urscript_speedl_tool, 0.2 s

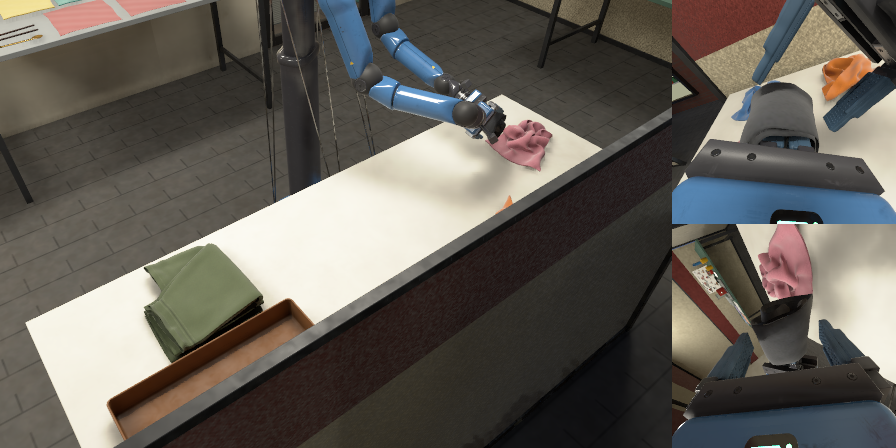R 494 1052 1575, 53 56 64, -55 80 -24, 92. L 516 1070 1597, 64 22 -73, -72 50 -48, 8. Base. Camera 1246, 0 69 72, 100 0 0

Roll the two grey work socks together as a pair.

speedl(in_tool([-0.002, 0.003, 0.053, 0.00, 0.00, 0.00]), a=5) # right
rq_move(4) # right
speedl(in_tool([0.000, 0.000, 0.000, 0.00, 0.00, 0.00]), a=5) # left
rq_move(255) # left
set_base([0.000, 0.000, 0.00])
